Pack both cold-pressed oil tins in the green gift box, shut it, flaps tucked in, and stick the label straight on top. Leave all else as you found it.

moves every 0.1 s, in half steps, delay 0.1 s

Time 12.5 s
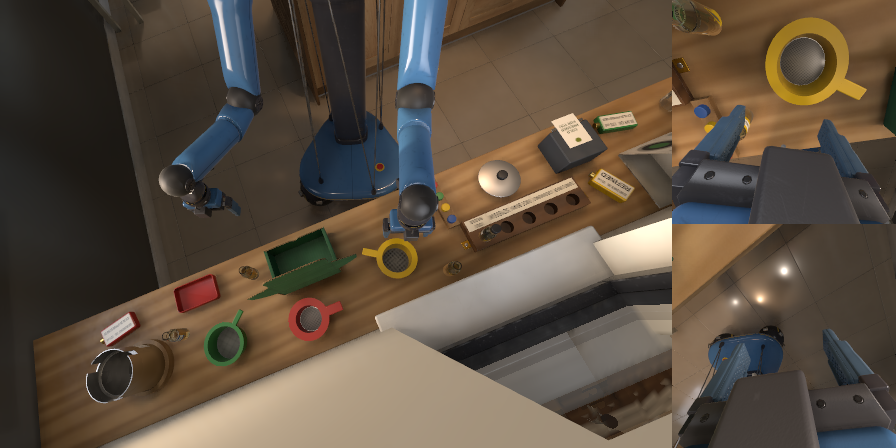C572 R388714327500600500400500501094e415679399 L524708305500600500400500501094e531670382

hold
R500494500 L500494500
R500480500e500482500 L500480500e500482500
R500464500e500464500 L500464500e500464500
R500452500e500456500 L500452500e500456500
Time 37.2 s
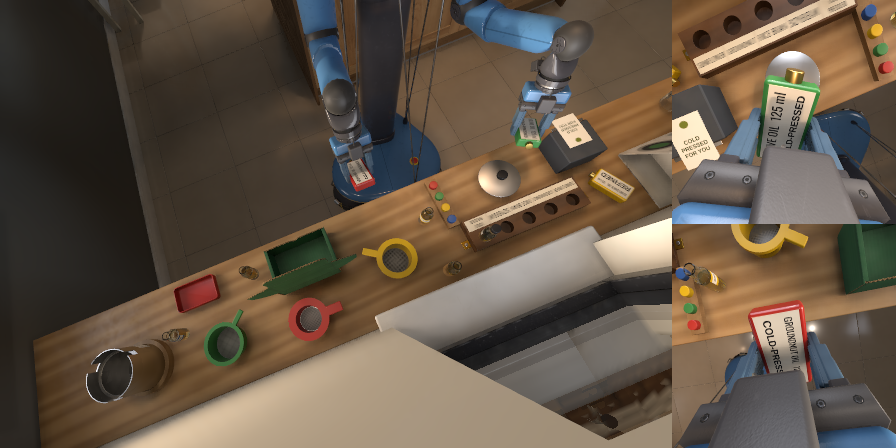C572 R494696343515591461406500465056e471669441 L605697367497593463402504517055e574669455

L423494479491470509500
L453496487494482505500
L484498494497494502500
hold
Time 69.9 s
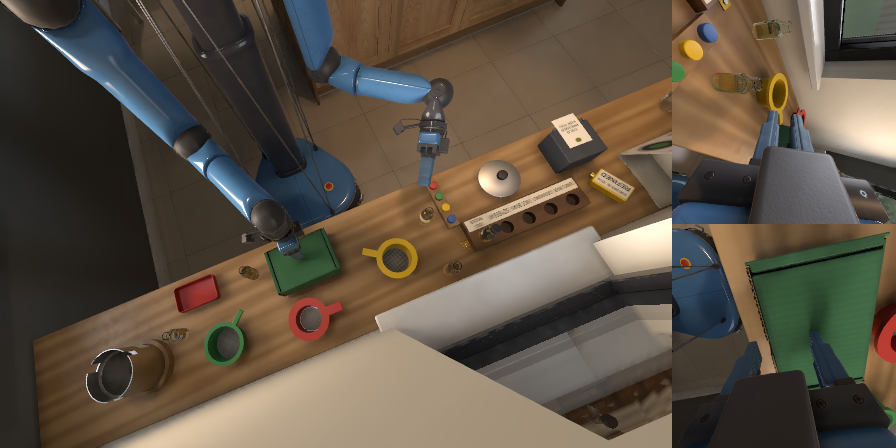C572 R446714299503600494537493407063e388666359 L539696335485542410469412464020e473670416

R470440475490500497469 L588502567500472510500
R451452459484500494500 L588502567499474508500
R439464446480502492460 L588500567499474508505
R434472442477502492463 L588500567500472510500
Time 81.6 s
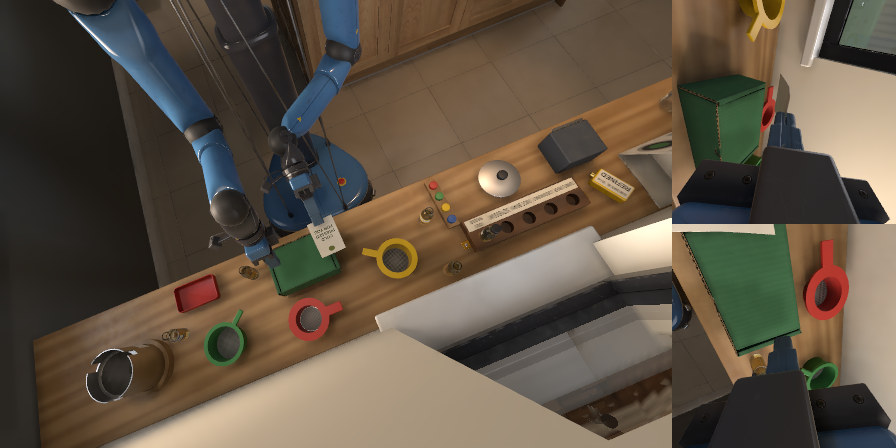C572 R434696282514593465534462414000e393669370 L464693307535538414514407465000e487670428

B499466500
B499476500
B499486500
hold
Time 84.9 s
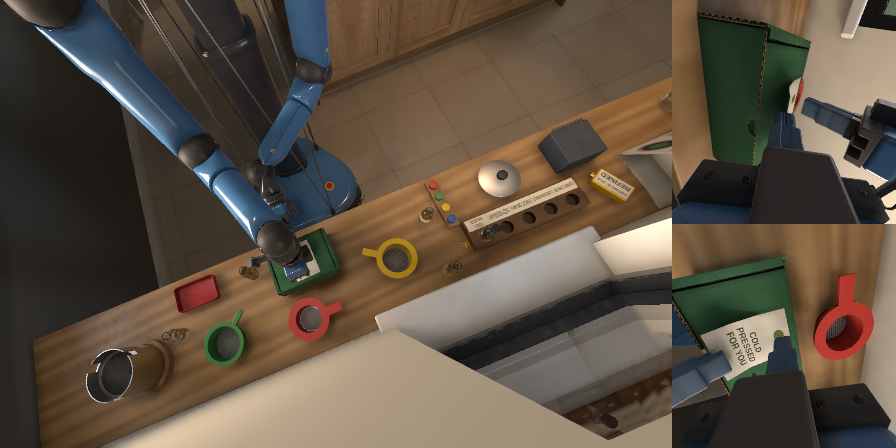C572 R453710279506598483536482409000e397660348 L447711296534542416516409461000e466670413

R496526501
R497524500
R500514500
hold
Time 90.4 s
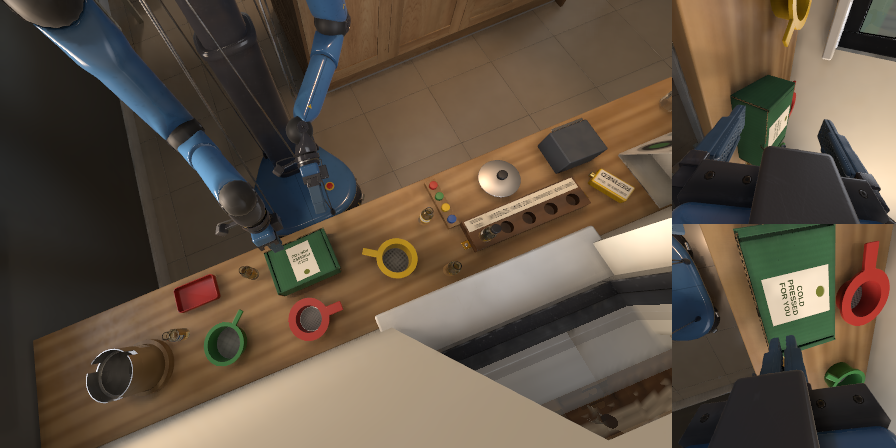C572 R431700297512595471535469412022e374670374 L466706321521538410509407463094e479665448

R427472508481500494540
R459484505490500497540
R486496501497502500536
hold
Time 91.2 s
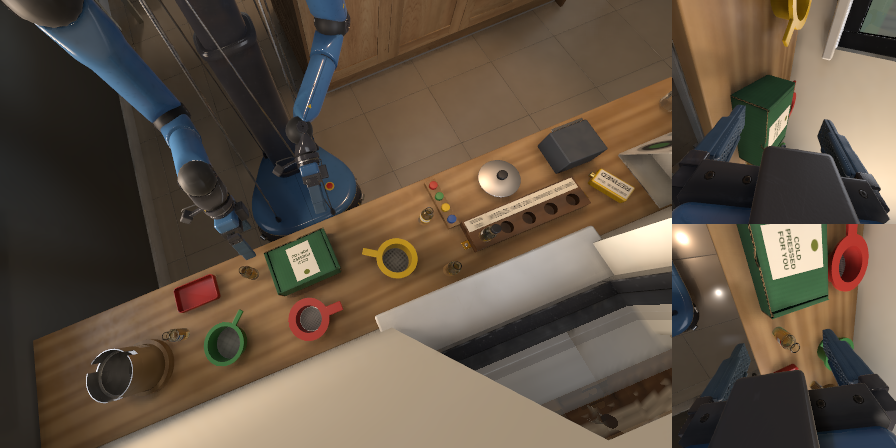C572 R418695298516591461533458416094e367670383 L466706321521538410509407463094e479665448

hold
hold
hold
hold
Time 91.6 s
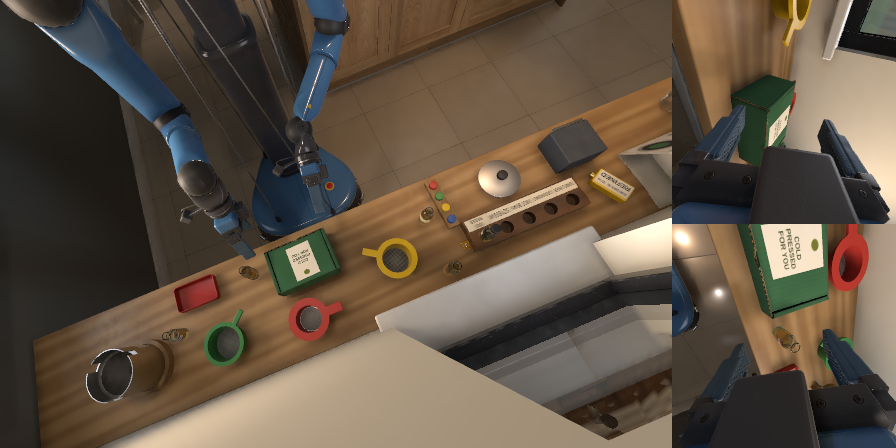C572 R418695298516591461533458416094e367670383 L466706321522538410509407463094e479665448

hold
hold
hold
hold
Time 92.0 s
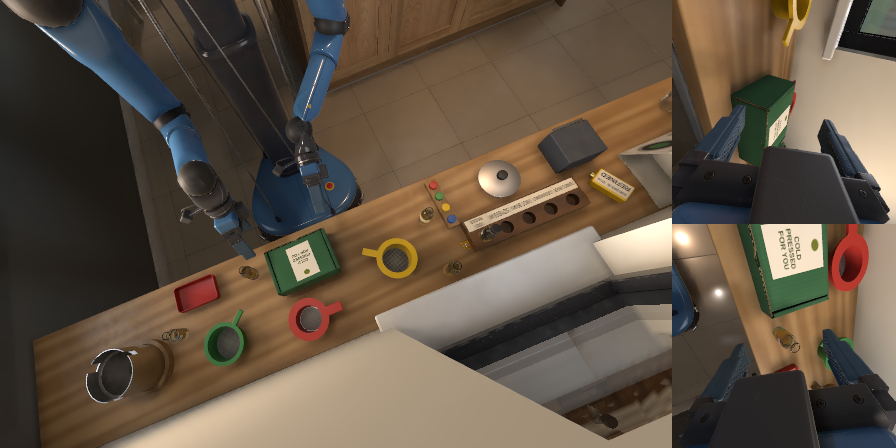C572 R418695298516591461533458416094e367670383 L466706321522538410509407463094e479665448

done
